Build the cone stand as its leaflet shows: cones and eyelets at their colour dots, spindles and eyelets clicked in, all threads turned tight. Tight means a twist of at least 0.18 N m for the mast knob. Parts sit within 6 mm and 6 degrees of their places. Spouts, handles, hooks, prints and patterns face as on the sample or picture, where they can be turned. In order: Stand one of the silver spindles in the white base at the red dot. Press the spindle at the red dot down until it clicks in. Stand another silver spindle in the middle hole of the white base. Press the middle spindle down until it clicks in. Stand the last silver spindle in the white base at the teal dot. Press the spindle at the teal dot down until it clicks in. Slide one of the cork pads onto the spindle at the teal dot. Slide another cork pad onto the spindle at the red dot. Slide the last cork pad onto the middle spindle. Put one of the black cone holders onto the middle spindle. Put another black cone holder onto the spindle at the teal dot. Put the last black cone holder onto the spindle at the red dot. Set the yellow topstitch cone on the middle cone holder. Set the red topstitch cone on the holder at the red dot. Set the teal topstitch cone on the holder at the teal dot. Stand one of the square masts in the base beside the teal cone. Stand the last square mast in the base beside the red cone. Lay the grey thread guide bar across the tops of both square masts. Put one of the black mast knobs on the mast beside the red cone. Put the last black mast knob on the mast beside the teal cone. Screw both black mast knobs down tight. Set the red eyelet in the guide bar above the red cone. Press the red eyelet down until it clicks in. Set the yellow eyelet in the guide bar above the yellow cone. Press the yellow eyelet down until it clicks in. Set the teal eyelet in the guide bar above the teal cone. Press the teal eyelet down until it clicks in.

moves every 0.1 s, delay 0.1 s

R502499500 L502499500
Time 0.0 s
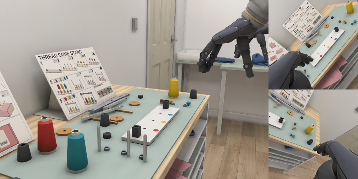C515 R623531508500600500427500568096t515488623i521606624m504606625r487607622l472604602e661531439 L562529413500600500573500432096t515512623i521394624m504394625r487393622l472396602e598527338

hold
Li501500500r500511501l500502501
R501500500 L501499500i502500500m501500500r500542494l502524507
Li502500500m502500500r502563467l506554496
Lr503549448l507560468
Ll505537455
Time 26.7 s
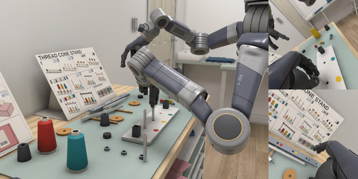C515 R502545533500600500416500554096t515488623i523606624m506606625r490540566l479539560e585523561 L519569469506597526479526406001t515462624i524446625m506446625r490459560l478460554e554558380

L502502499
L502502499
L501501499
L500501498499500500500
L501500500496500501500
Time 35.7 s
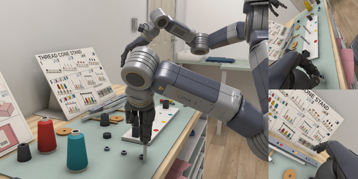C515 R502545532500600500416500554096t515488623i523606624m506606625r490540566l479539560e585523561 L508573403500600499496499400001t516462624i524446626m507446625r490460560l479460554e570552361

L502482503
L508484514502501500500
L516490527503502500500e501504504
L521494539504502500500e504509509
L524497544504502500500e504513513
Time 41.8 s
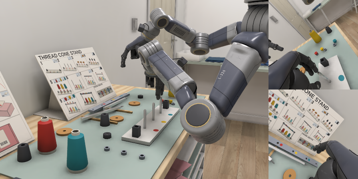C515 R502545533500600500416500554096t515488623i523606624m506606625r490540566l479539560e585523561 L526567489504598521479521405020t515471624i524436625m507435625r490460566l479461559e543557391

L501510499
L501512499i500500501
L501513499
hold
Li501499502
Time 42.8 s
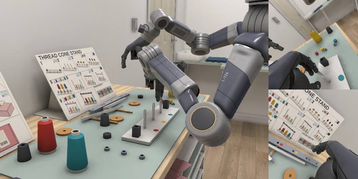C515 R502547532500600500416500554091t515493624i523597626m506601625r490540566l479539560e585524561 L526568489505597522479523405020t515471624i524436626m507435625r490460566l479461559e545558391

R502535500t500511500i501496500m500489500 L490469494498495500500t500519500i500479499m500481500
R503540499501499501500t500506500i500497500m500495500e511519499 L475478487498491500500i499486499
R502542499t500501500i500501500m500499500e511518498 L461491481497488500500i499495499
R501542500t500510500i499494500m500496500r500500499l500500499e511519496 L454498478497486499500
R501538500t500502500i500498500m500497500r499500500l501500500e509517495 L453500478497486499500
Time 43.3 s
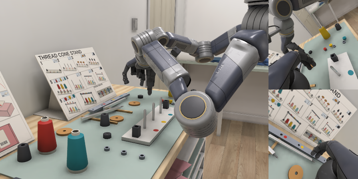C515 R502567533500600501415499553065t515507624i524587626m506587625r490540566l479539560e590533560 L514558484502598518492518402059t515490624i524415626m507416625r490460566l479461559e537551389

R501529500t500512499i500495499m500494499r500500499l500500499e506513496 L453500478496486500500
R501519500t500497500i500501500m501500500r500500501l500500501e504508497 L454499478496486500500
R502509500m500501500 L454500479497486500500
R501502500500500501500 L454501479497486500500
L455506479497486500500
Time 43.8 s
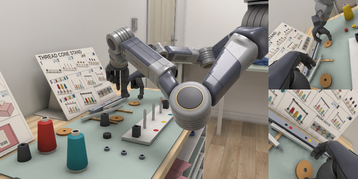C515 R502581533500600501415499553057t515512624i523584626m507584625r490540566l478539560e594540558 L487559472500599512518512402060t515491624i524415626m507416625r490460566l479461559e533545386

Rr500500499l500500499 L455510479497487500500e491489501
L457516480497487500500e491490502
L458520481497487500500
L459522481497487500500
L460523481497487500500
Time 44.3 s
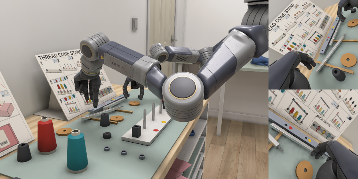C515 R502581533499600501415499553060t515509624i523585626m506584625r490540566l478539559e594540558 L462566461499600506543506410060t515491624i524415626m507415625r490460566l479461559e528540388

L461522482497488500500
L464521484497489500500
L476519490498492500500
L490516496
R502499500 L498509499500499501500
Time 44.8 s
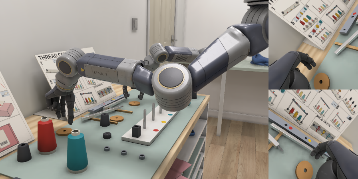C515 R502581533499600501415499553060t515509624i523585626m506584625r490540566l478539559e594540558 L441578453500600501561501420060t515491624i524415626m507415625r490460566l479461559e524536395

hold
hold
hold
R501507500
R500514500500501500500
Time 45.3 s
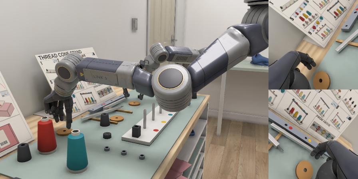C515 R502581533499600501415499553060t515509624i523585626m506584625r490540566l478539559e594540558 L441581453499600501561501421060t515491624i524415626m507415625r490460566l479461559e524537395

R500516499
R501513499t500504500i500497500m500496500
R502508500t500505500i500496500m500495500
R501504501t500505500i500496500m500495500
R501503501t500505500i500496500m500495500
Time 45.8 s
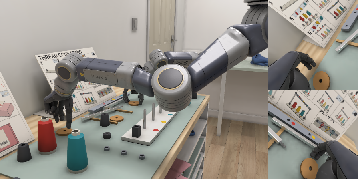C515 R502587533499600501416499554056t515511624i523582626m506581625r490540566l478539559e595543557 L441581453499600501561501421060t515491624i524415626m507415625r490460566l479461559e524537395

Ri500495500m500495500
Ri500495500m500495500
Rt500505500i500494500m500495500
Rt500501500i500494500m501500500
Ri500494500m500501500
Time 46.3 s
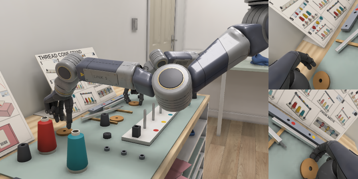C515 R502587533499600500416499554049t515511625i523576626m506574625r490540566l478539559e595543556 L441581453499600501561501421060t515491624i524415626m507415625r490460566l479461559e524537395

R502503500i500498500m500499500 L501499500
Rt500507499i500497499m500497499
Rt500511499i500495499m500495499r500500497l501500497
hold
Rr500500497
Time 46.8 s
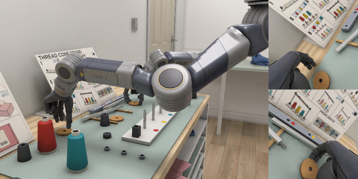C515 R502587533499600501416499554048t515511624i524574626m506573625r490540564l479539558e595543556 L441580453499600501561501421060t515491624i524415626m507415625r490460566l479461559e524537395

Ri499495499r500500497l501501498
R501501500
R501493500r500500497l500500498
R502483499m500496499r500500497l500500498e496492504
R507474492500498500500e496489506
R513470484500496500500t501510499r500501498l500501498e497490505
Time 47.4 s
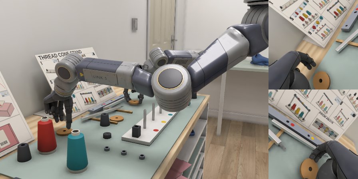C515 R502584532499600501416499554047t515511624i523573625m506573625r490540559l479540554e594541557 L440581453499600501561501421060t515491624i524415626m507415625r490460566l479461559e524537395

R518466477500494500500
R521464471500492500500
R524468466500491499500t501510500r499501499l500501499
R527474463500491499500e491493498
R529483459500490499500e491496496
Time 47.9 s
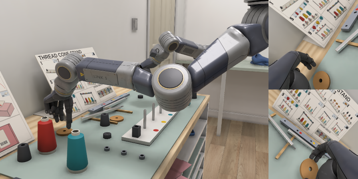C515 R510568521499600501411499545047t515512624i523573625m506573625r490541558l478541552e592537559 L441581453499600501561501421060t515491624i524415626m507415625r490460566l479461559e524536395

R530492457500489499500r500502499e491500492
R530497457499489499500e492503490
R528500462499490500500e493504489
R519506476500494500500
R509510489500497499500
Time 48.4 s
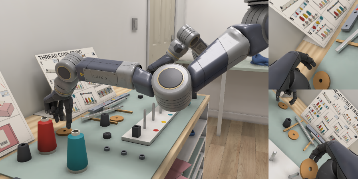C515 R525562497500600500404500526047t515512625i523573625m506573625r490543556l478542551e587537555 L440580453499600501561501421060t515491624i524415626m507415625r490460566l479461559e524536395

R503507497
hold
hold
hold
R501503500 L501507501
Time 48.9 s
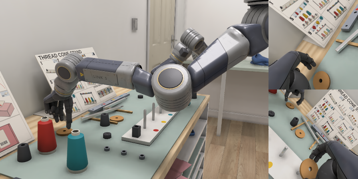C515 R528565492500600500402500522047t515512625i523573625m506573625r490543556l478542551e587539553 L440581453499600501561501421060t515491624i524415626m507415625r490460566l479461559e524536395

R500507500500499501500 L501514501499500501500
R500509501 L501515501
R501509501 L501512501t500495500i500504500m500504500
R501515500 L501508501t500494500m500505500
R501521500 L501504500i500505500m500505500
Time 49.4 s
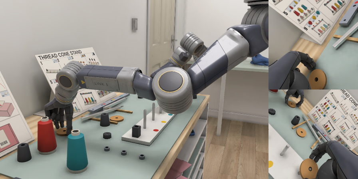C515 R528569492500600500402500521047t515512625i523573625m506573625r490543556l478542551e589540554 L440587453499600500561501421058t515490624i524416626m507416625r490460566l479461559e525539397

R501525500e508507501 Lt500495500i500505500m500505500
R501525500 Li500505500m500505500
R500521501 Li500505500m500505500
R501515500t501507499i500496499m500497499 Lt499500500i500506500m500500499
R501509500t500502500i500499500m500499500 Li500506500m500499500
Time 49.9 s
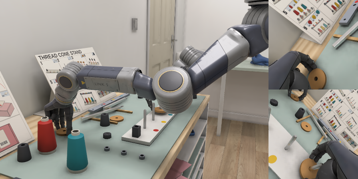C515 R528582492500600500402500521047t515512625i523573625m506573625r490543556l478542551e593545553 L440587453499600500561501421050t515489624i524425626m507423626r490460566l479461559e524539397

R501504500t500499500i500501500m500501500 Li500506500m500499500
Rt500498500i500502500m500502500 Lt500495500i500502499m500502500
R501500500t500497500i500504500m500504500 Lt500489499i500504499m500505499r500500498l500499498
Rt500496500i500504500m500505500 Lr500500497l501500497
Rt500498500i500508500m500508500r500498503l501498502 Li499504499l501500497
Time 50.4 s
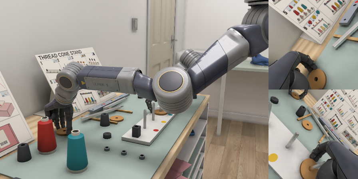C515 R528584492500600500402500521053t515508624i524577625m507576625r490543556l478542551e595546553 L440587453499600500561501421048t515489624i524427625m507424625r490460564l479461558e524539397

Rt500502500r500497504l500499503 Li499505499m500504499r500500497l501500498
Rr500498506l500498506 Lr500500497l500500498
R501498500 L501500500l500500498
R501490500l500500503 L502493500r499500497l500500498e498495497
R501479500r500500502l501500502 L504483500
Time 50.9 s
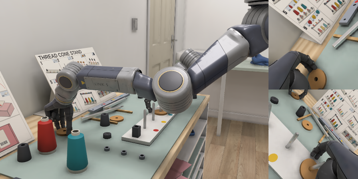C515 R528583492500600500402500521059t515509624i524584625m507583625r490540563l478539557e595546553 L440587453499600500561501421047t515488624i524427625m507425625r491460560l479461555e524539397

R501468500r500500502 L512476501501502500500t501490500r500499498l500499498
R502462502r500500502e485484502 L523473501500505500500
R504463511501501500500r500500502l500500501e491483508 L534471502500507500500
R505468522t500498500i500503500m500503500e502487514 L541471503500509500500t501490499r499499499l500499499
R506476535500501500500e517492521 L544471503500510500500
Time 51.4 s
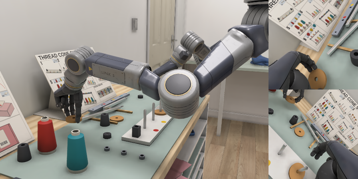C515 R528566495500600501402499522059t515509624i524584625m507583625r490540566l479539559e589540555 L451574453498600501555502416047t515488625i524427625m507425625r490459558l479460552e527539390

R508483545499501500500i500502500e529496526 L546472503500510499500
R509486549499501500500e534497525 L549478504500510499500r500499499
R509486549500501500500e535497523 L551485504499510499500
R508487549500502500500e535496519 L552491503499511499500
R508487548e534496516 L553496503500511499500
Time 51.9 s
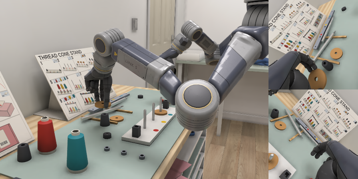C515 R533557520500600500403500524063t515508624i524586625m507586625r490540566l478539560e605537567 L477562454498600500538501408047t515488624i524427625m507425625r490458557l478459552e535543380

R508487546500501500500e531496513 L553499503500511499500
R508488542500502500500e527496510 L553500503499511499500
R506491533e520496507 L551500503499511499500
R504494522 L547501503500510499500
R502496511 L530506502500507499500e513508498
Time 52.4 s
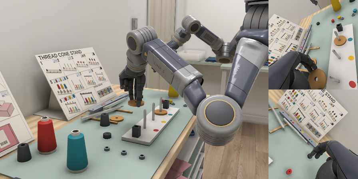C515 R537551542500600500404500527063t515508624i524586625m507586625r490540566l478539560e621535573 L505562455498600500519500402047t515488624i524427625m507425625r490458557l478459552e545550376

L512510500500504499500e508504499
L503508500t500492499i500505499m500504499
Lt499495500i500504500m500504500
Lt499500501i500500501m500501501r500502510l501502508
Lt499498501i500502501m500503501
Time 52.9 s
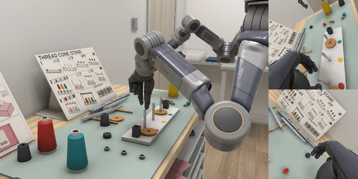C515 R537550544500600500404500527063t515508624i524586625m507586625r490540566l478539560e623534574 L511565455499600500514500401031t516477624i523433624m507430624r490458557l478459552e550553375

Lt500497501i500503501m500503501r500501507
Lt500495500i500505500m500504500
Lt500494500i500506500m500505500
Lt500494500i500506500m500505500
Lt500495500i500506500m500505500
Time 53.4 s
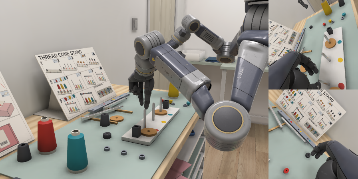C515 R537550544500600500404500527063t515508624i524586625m507586625r490540566l478539560e623534574 L511565455499600500514500401019t515471625i523439626m507436625r490460566l479461559e550553375

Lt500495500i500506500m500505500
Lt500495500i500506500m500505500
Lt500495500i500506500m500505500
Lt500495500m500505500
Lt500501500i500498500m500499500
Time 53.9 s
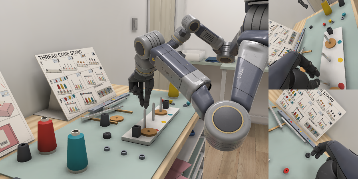C515 R537550544500600500404500527063t515508624i524586625m507586625r490540566l478539560e623534574 L511565455499600500514500401003t515464625i524448626m507444625r490460566l479461559e550553375

L499501498500497500500t500510500i500485501m500489500
L496502496500493500500t500519500i501475501m500480500
L493503494500489500500t500524500i501472499m500476500
L490504492500485500500t500519500i500480498m500482500
L488505490501483500500
